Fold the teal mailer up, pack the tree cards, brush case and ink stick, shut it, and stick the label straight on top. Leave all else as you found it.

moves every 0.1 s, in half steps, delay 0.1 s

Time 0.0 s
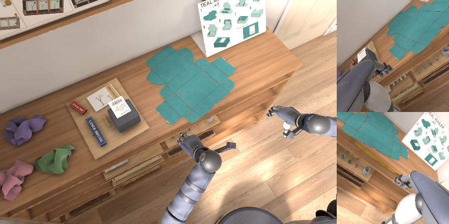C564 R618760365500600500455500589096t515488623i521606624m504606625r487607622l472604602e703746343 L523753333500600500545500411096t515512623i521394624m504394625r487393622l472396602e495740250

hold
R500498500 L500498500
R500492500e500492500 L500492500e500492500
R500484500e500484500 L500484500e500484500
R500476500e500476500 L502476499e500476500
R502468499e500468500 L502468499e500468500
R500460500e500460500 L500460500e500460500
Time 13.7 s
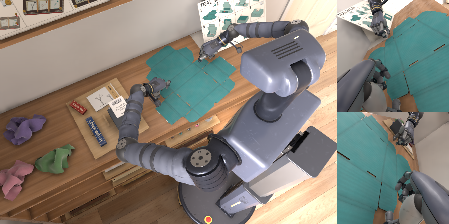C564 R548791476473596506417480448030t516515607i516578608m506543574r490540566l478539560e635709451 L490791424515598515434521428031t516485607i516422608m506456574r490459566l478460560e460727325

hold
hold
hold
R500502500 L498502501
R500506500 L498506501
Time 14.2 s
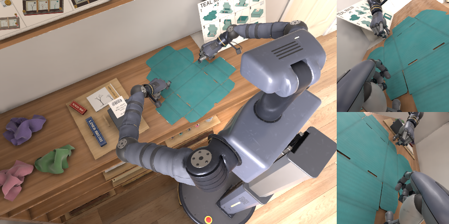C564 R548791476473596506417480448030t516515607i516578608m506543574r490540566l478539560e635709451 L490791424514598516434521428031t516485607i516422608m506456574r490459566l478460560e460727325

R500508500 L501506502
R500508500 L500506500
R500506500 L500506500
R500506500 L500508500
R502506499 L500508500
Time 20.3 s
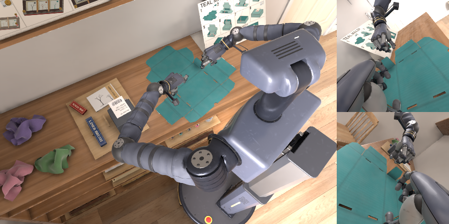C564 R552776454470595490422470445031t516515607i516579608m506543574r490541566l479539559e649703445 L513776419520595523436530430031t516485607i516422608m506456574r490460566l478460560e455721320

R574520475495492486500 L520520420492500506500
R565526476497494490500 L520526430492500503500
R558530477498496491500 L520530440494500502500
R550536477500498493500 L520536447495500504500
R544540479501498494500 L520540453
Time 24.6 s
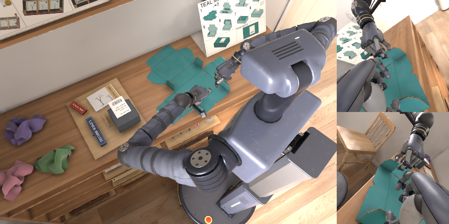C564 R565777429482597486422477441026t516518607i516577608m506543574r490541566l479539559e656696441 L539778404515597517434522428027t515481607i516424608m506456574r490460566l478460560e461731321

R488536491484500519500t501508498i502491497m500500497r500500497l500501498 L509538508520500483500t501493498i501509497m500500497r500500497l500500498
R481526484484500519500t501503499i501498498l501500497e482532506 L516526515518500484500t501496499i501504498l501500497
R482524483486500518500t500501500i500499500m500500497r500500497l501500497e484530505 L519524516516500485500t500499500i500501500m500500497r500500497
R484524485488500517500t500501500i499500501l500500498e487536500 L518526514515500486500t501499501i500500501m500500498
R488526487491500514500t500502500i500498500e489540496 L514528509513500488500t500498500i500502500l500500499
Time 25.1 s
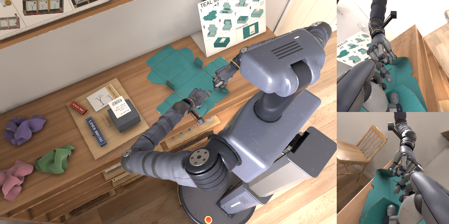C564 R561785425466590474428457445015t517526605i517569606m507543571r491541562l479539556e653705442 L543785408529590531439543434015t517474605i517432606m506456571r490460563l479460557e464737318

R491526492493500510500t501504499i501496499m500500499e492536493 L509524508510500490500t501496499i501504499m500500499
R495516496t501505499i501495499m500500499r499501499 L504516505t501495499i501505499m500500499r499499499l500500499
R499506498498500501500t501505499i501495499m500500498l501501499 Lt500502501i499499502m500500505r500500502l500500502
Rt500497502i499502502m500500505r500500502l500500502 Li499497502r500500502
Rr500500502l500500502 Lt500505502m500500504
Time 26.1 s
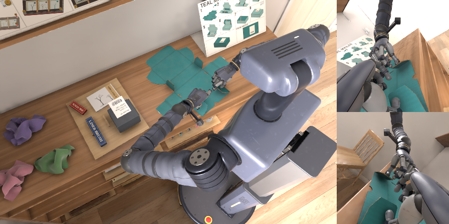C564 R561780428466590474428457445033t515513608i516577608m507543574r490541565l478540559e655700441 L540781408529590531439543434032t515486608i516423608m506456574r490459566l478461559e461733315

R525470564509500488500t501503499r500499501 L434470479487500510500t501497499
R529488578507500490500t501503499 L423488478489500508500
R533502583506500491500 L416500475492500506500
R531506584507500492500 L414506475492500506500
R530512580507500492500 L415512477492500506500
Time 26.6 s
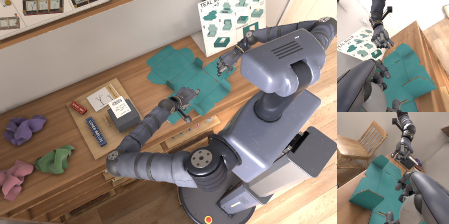C564 R570776447475595481424468443031t516515607i516579608m507543574r490540566l479539560e656696441 L520776401521595523436531430031t516484607i516422608m506456574r490459566l478460559e451718308

R528516577505500494500 L420518477494502505500
R522524569505500494500 L428524481495500506500
R518530561505500494500 L436530485495500506500
R516536551504500495500 L447536490495500504500
R512540543504500495500e473530510 L454542492495500504500
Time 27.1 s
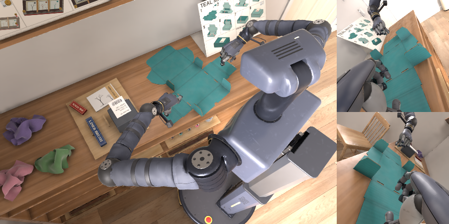C564 R576782466480597485423475441031t516515607i516579608m507543574r490540566l479539560e651703444 L500782396516597518434524429031t516484607i516422608m506456574r490459566l478460559e450717301

R508546537504500495500e468530511 L464546495
R506548531e470530507 L470546497497500502500
R503532518503500498500 L483530498
L494512499
hold
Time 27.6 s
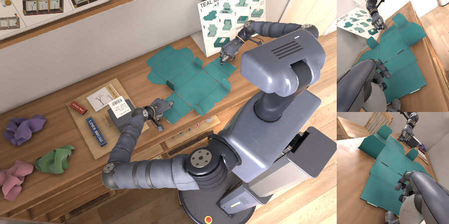C564 R578792474483598487422479441031t516515607i516579608m507543574r490540566l479539560e645709446 L493792395515598515434521428031t516484607i516422608m506456574r490459566l478460559e451721300

hold
R496506495 L504504502
R494512492 L508510507
R493508490 L512510509
R491502492 L512504509
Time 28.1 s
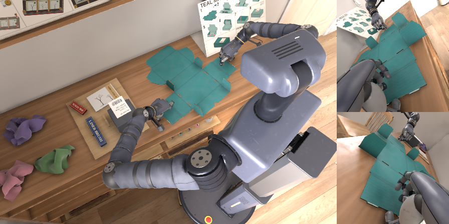C564 R577793473483598488422479441031t516515607i516579608m507543574r490540566l479539560e645710445 L494793396515598515434521428031t516484607i516422608m506456574r490459566l478460559e452722302

R490500490 L510500507
R490498490 L509498508
R491494492497500502500 L509492508502500499500
R491488492495498504500t500503499 L508486507505500496500e497494502
R492482493495498506500 L506480505506500495500t500497499e496496495
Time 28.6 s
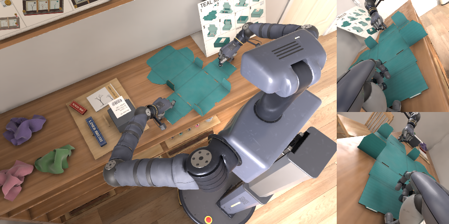C564 R576792471483598487422479441034t516512608i516579608m507543574r490540566l479539560e645709445 L495793397515598515434521428034t516487608i516422608m506456574r490459566l478460559e452722303

R492480493494500509500t500505498 L508478504508500494500t500496498e500504490
R493480490490500513500 L510480503512502489500t500495498e507516482
R493482490486500518500t500506498 L508480504515502484500t500494498
R491486492483500520500t500506498 L509482506518500481500
R491486492481498524500t500506498 L509482506523500480500t499494497
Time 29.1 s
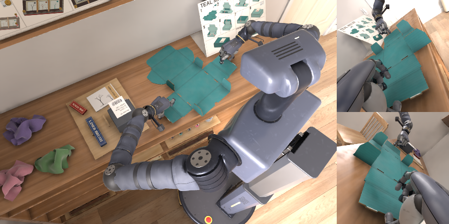C564 R576787471473594480425467443032t516514608i516579608m507543574r490540566l479539560e646710445 L496787397523594524436533431033t516487608i516422608m506456574r490459566l478460559e454725297

R491488492479498526500t500505498 L509484506524500479500t499494497
R488490491479498526500t500505498 L510486507523500478500t499494498
R487490490481498522500e487532492 L513486510520502480500t499495498
R485490486488498514500e496524491 L515484514513502488500
R481488484t500501500e505506494 L519484518
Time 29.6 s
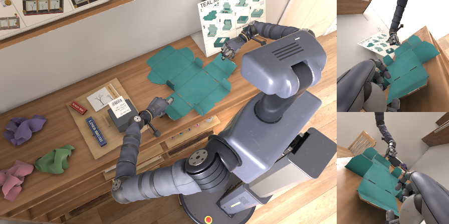C564 R575781470456584467434445449027t516519606i516579608m507543574r490540566l479539560e644715444 L496782398537584541443555439027t516481606i516422608m506456574r490459566l478460559e459734290

R478486484500500497500t500499500e512492499 L520484520498500501500t499500500
R478486484504500492500t500498501e516484498 L520484520492500506500t500502501
R480486483506498491500t500497501 L519484518490500507500t500503501
R486492488504500495500t500497501 L512490513t500503501
L504496505498500501500t500503501
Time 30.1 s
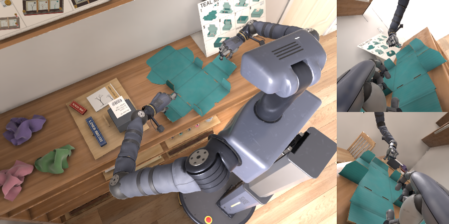C564 R571777466460586469431450447028t516518606i516579608m507543574r490540566l479539560e647711443 L501777402534586537442550436028t516482606i516422608m506456574r490459566l478460559e456729295

R502498499500500500500
R500498500t500499500
hold
R501500502 L499498498498500501500t501497500i500504500
R508500507502500499500 L495486494488500511500t502488499i501512500
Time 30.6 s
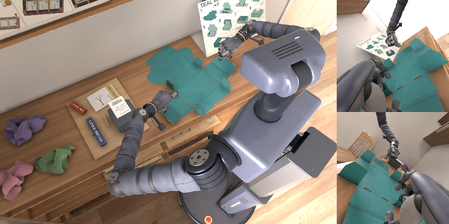C564 R570777466460587469431450447030t516516607i516579608m507543574r490540566l479539560e647711443 L501777402534587537442550436030t516484607i516422608m506456574r490459566l478460559e455729295

R514502512504500495500 L494474492479498518500i501512500e458420527
R516502518505500494500 L514480512474494522500t501490500i501507500e460406563
R516504518505500494500 L540494533472494523500t500496500i500502500
R515506516505500494500 L554500545472494523500t499503499i500504498m500500499
R514510515506500491500 L553502548472492523500t500504500i501503500m500501500
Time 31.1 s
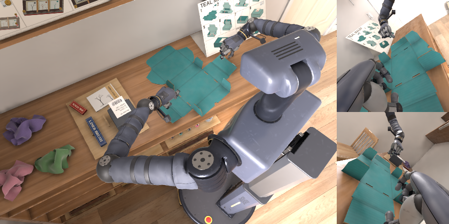C564 R574777470464589473429455446030t516516607i516579608m507543574r490540566l479539560e647710444 L505774405517597518437525427012t517471607i517433608m506456574r490459566l478460559e448707315

R511512512507500490500 L553510548476492521500t500499500i500502500m500500501
R509514508508500491500 L555518546480494517500m500500501
R506518505510500490500 L557532550486496511500
R505520504509500488500 L560542553492496506500t501495498i501506498m500500498r500500499l501500499
R502520503507500490500 L558550551t500499500i500501500m500499500r500500501l500501500
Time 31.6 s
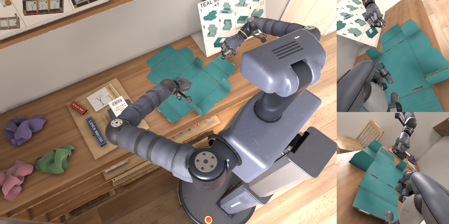C564 R577782473473594479425466443030t516516607i516579608m507543574r490540566l479539560e647710444 L519780417501600500439501421010t517471606i518436608m506457574r490459566l478460559e459708341

R501520502508500491500 L550550547t501497499i501503499m500500499r500500499l500500499e551532554
R500520500507498492500 L538546534t500501501i499497501m500500501r500500501l500500501
R502518499505500494500 L525540524
R499518498504500495500 L513534510
R499518498504500495500 L505528504i500499500
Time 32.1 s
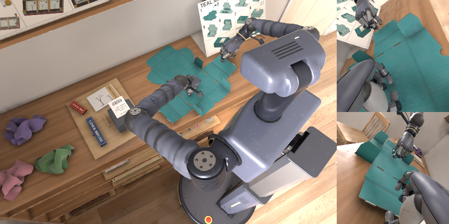C564 R578787474480597485423475441030t516516607i516579608m507543574r490540566l479539560e646711444 L530792427500600499439500420008t518469606i518436608m506457574r490460566l479461560e470715350

R498518497504500495500 L500526500
R498516497504500495500 L499524498
R499510498 L498524497
R498506501 Li500499502
hold
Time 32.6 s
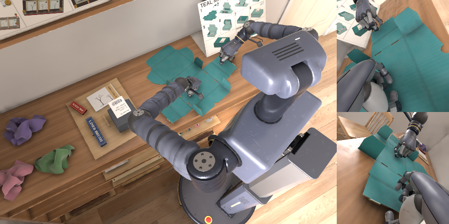C564 R577791473483598487423479440030t516516607i516579608m507543574r490540566l479539560e645712444 L531795427501600501440501420008t517469605i518436606m506457574r490459566l479461560e471717350

Lt500498501i500501501m500500499r500500499l500500499
Lt500496500i500503500m500500497r500500497l501500497
hold
R499502506 L498522497m500500497r500500497
Li500501501m500500497r500500497l500500497
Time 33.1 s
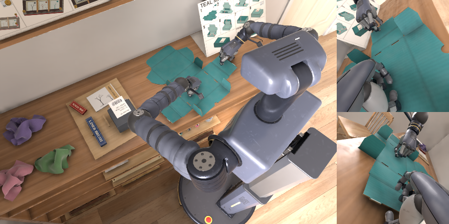C564 R578791473483598487423479440030t516516607i516579608m507543574r490540566l479539560e645712444 L531795428501600501440502420005t517467604i518438605m506457571r490460564l479461557e471717350

R498502504 Lt501500502m500500497
Li500500502m500500497r500500497
Lt500502502m500500497r499499498l500499499
Li499499502m500500499
R496504498 Lt500503502m500500501r500499501l500500501
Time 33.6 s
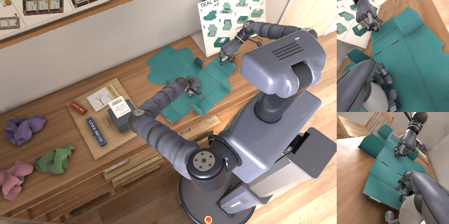C564 R577791473483598487423479440030t516516607i516579608m507543574r490540566l479539560e645713444 L531795428501600501439502420004t517466604i518438605m506457567r490459560l479460554e471717350

R489510488 Li499498503m500500503r500500502l500500502
R484512482 Lm500500504r500500503
R481506482 Lt500503503l501500502
R482494486500502500500 Lr500500502
R484484489
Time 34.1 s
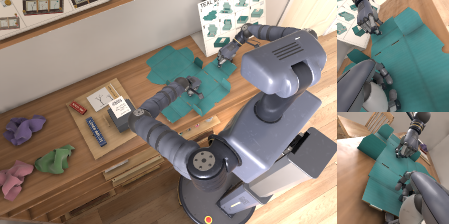C564 R574793469483598487422479441030t516516607i516579608m507543574r490540566l479539560e645713444 L531795428501600501439502420004t517467604i518438605m507457571r490459563l479460557e471717350

R488474491
R490466493
R488462494
R486462491
R484462489t499500500e506472505
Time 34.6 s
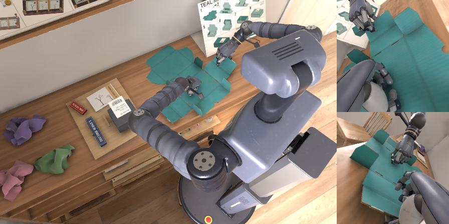C564 R571784466483598487422479441030t516516607i516579608m507543574r490540566l479539560e648708444 L531795428501600501439502420004t517467604i518438605m507457571r490459563l479460557e471717350

R484462489e508476501
R482464486e507484500
R480468483e506486501
R480468483
R477470482
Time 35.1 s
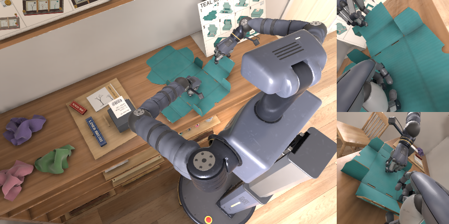C564 R566774462483598487422479441031t515515607i516579608m507543574r490540566l479539560e650703444 L531795428501600501439502420004t517467604i518438605m507457571r490459563l479460557e471717350

R476472481
R473474478
R473478478
R470480477t501500500
R469482476
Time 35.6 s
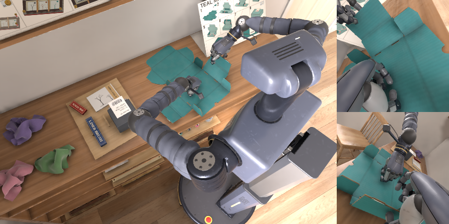C564 R559767456483598487422479441031t515515607i516579608m507543574r490540566l479539560e650702445 L531795428501600501439502420004t517467604i518438605m507457571r490459563l479460557e471717350

R469484476
R476488481
Rt500501499
hold
hold
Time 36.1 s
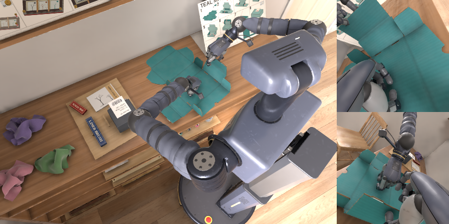C564 R555765452483598487422479441030t516516607i516579608m507543574r490540566l479539560e649702445 L531795428501600501439502420004t517467604i518438605m507457571r490459563l479460557e471717350

R511486512t499500500i501492500
R524470519502500499500t500502500i500497500
R532468506506500498500t500507499i500494498m500500498r500500498l500500499
R536476481512500496500t501511498i501495497m500500497r500500497l500500497
R537488450520500493500t501512497i501491497m500500497r500500497
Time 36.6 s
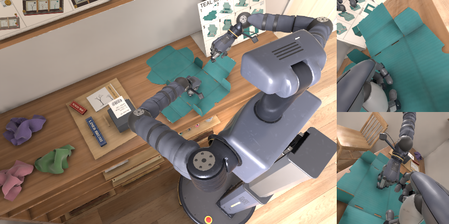C564 R561759452485598492422483440021t516522606i517572606m507544573r490540564l479540558e655695443 L531795428501600501439502420004t517467604i518438605m507457571r490459563l479460557e471717350

R538500427524502492500t501499501i500499502m500500502r500500502l500500501
R534514425522502493500t500498501i500498503
R530528437518500494500t501499501
R523544458t500503500
R520558473502500499500t500503499i500496498m500500499
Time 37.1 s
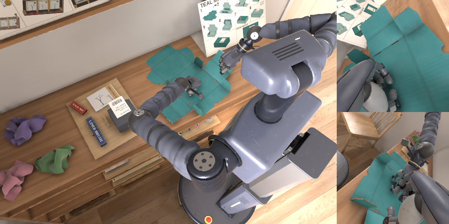C564 R570764436490599510421498439015t517525606i517567608m507543575r490540566l478540559e662682437 L531795428501600501439502420004t517466604i518438605m507457571r490459563l479460557e471717350

R517564480t501509497i502490496m500500497r500500497l501500498 Lt500503502
R517560482500500500500t500501500i500498500m500500499r500500499l501500500
R510538490i499503501m500500501r500500501
Ri499506502r500500502
hold
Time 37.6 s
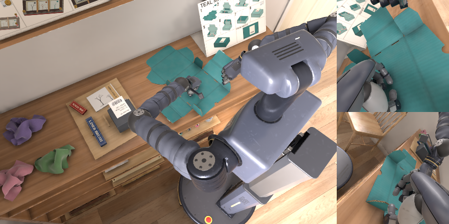C564 R574775432490599510421498439012t517528606i517566607m507543574r490540566l479539559e661685438 L531795428501600501439502420004t517467604i518438605m507457571r490459563l479460557e471717350

R500500503 Li499499502
Lr500500499
R500504503 Lt500502502
R498518501
R498534501 Lm500500499l500500499
R500542503
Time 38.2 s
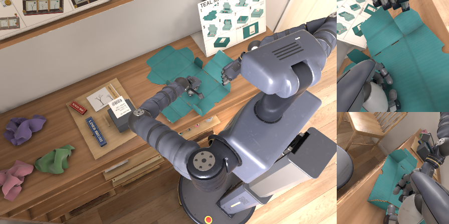C564 R574779432490599510421498439012t517527606i518566607m507543574r490540566l479540559e661687438 L531795428501600501440502420004t517466604i518438605m507457571r490459563l479460557e471717350

R500540503
R500526500
hold
hold
Lm500500501l500500501
hold
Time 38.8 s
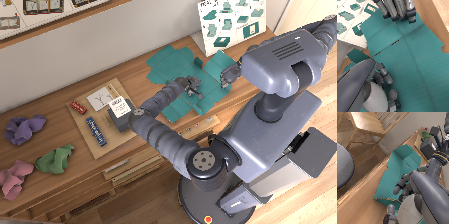C564 R574784432490599510421498439012t517527606i518566607m507543574r490540566l479540559e660691439 L531795428501600501440502420004t517467603i518438605m507457571r490459563l478460557e471717350

Li499498503r500500501
hold
R497500502
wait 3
Rt500505500i500495500
Lt500503503m500500501
hold
Ri500495500
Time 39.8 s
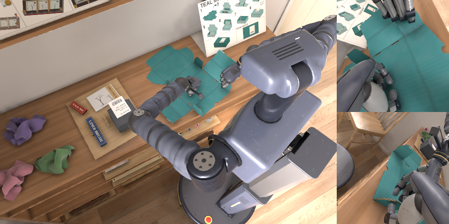C564 R574784432490599510421498439006t517532606i518562608m507543574r490540566l479540559e660691439 L531795428501600501439502420004t517467604i518438605m507457571r490459563l478460557e471717350

Rt500501500
Rt500502500i500495500
Rt500503500i500495500
Rt500499500i500495500
Ri501495500
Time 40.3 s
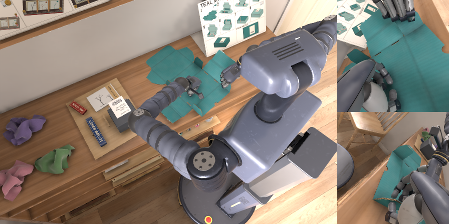C564 R574784432490599510421498439001t517533606i519555608m507544574r490540566l479540559e660691439 L531795428501600501439502420004t517466604i518438605m507457572r490459563l478460557e471717350

Rt501500500i500499500
Rt501505498i501497498m500500499r500500499l500500499
Rt501510496i501494495m500500497r500500497l500500497
Rt501514493i502489493
Rm500500497r500500497
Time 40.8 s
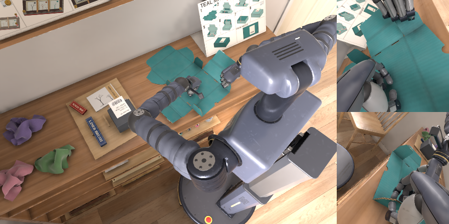C564 R574784432490599510421498439000t518535606i520550605m507544573r490540564l479540557e660691439 L531795428501600501439502420004t517467604i518438605m507457572r490459563l478460557e471717350

R495496506496500495500t502513493i502491495m500500497r500500497l500500498
R485490516490500490500t502513493m500500497l501501498
R476488525485500486500t502514493i502490494m500500497r500500497l501501498
R472488533484500485500m500500497r500500497l500501498
R470492537484500485500m500500497l500500498
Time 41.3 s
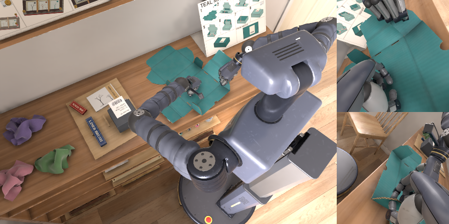C564 R571782435499600500421499439000t518536606i519551606m507544568r490540560l479541554e656696441 L531795428501600501440502420004t517466604i518438605m507457572r490459563l478460557e471717350

R469496536484500485500m500500497r500501497l500500498
R469500536485502484500
R469508536485502484500t501513493m500500497l500501498e453540520
R469516536486500485500
R471522532486500485500m500501498r499501499
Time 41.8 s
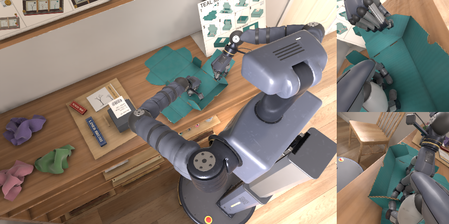C564 R564781442513598486421501439000t518536606i519551607m507545564r491541557l479541551e645707446 L531795428501600502440502420004t517466604i518438605m507457572r490459563l478460557e471717350

R476530528484502485500
R481536524484500485500
R484538519486500485500r500502499
R486536515488500487500
R493530510492500489500
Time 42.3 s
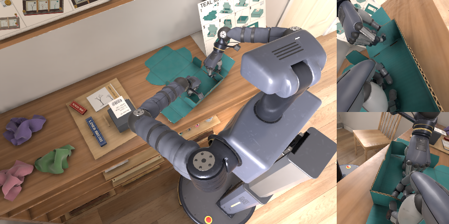C564 R559786448524593472421502439000t517537605i519551606m507546563r490543556l478542551e632717449 L531795428501600501440502420004t517466604i518438605m507457572r490459563l478460557e471717350

hold
hold
hold
R500502503500500500500t503512495i503489493
hold
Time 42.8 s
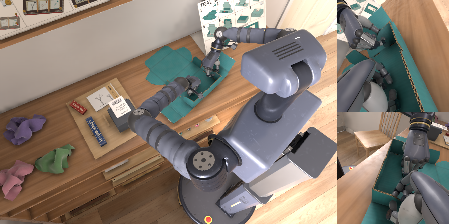C564 R558787448527592471421503438000t517537605i519551607m507546563r490543556l478542551e630718449 L531795428501600501440502420004t517466604i518438605m507457572r490459563l478460557e471717350

hold
hold
R498502501
hold
R500502503
Ri503489491
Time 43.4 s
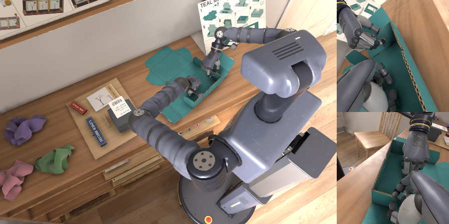C564 R558787448526592471421503439000t517537606i519551607m507546563r490543556l478542551e630718449 L531795428501600501440502420004t517466604i518438605m507457572r490459563l478460557e471717350

hold
hold
R500506503t502507497i502493495
R502510499t500501500i500499500
R503514498t500499500i500501500
Rt500497500i500503500
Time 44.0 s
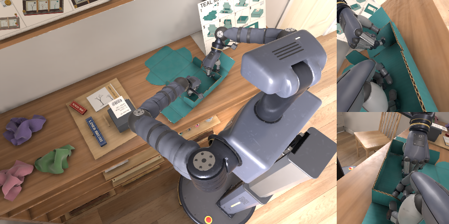C564 R558787448526592471421503439000t516536605i519551607m507546563r490543556l478542551e630718449 L531795428501600501440502420004t517466604i518438605m507457572r490459563l478460557e471717350

Rt500495502i499504500
Rt500493502i498510501m500499503r500499502l500499501
Rt500491500i498513501m500499505r500498504l500499503
Rt501495499m499498508l500499503
Rt501499499m499499513r500499506l501499506
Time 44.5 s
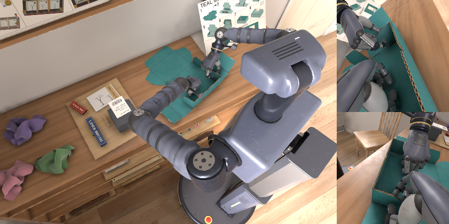C564 R558788448526592471421503439012t516527607i518563608m507545563r490541558l478541553e630718449 L531795428501600501440502420004t517466604i518438605m507457572r490459563l478460557e471717350

Rm499499511r500499505l500500504
Rm500500510r500500504l500500503
R505512496m500501510r500500502l500500502
R505500496m500501511r500500502
R503476500m500502512
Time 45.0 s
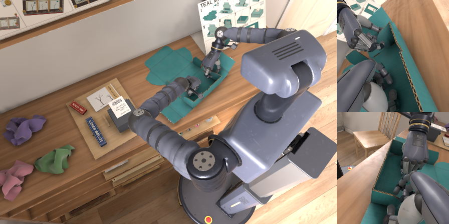C564 R558786448525592471421503439012t517527606i517566608m506542571r490541564l478540558e630717449 L531795428501600501440502420004t517466604i518438605m507457572r490459563l478460557e471717350

R499456506500498500500m500503511
R490450513505500504500m500502508r500500501l501499501
R482456519512500509500m500499499
R475466526516500515500m500499495
R471476534520500520500m500499494
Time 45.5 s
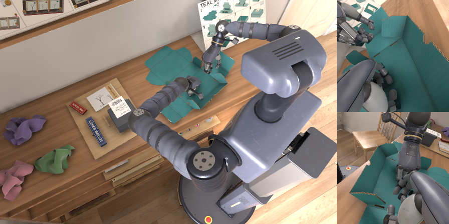C564 R555776451521595477421503439013t517527606i517566608m506544582r490540566l479539560e633713450 L531795428501600501440502420004t517466604i518438605m507457572r490459563l478460557e471717350

R466486538522500523500m500499496
R463492540525500524500
R461494542526500525500m500499498
R461496542525500524500m500500498
R461502542523500520500
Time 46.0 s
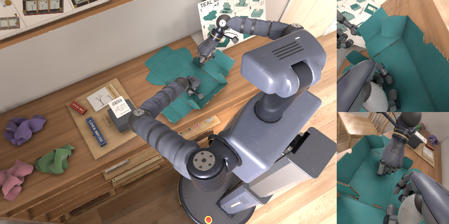C564 R545772463500600499421500439012t517527606i517566608m506543576r490540566l479539560e633713450 L531795428501600501440502420004t517466604i518438605m507457572r490459563l478460557e471717350

R461512542516500515500e481508504
R461524542509500508500m500501499
R466526535504500505500
R482514519
hold
